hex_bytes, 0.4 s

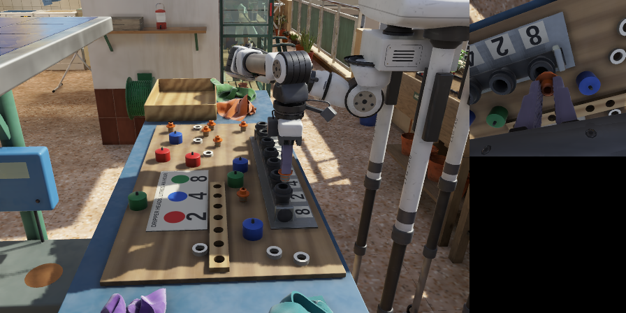R 116 399 806, 0 100 -1, -3 -1 -100, 15. Base. Camera 548, 0 42 91, 100 0 0

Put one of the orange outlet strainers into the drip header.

7D67A77F4800800800EA1800800800
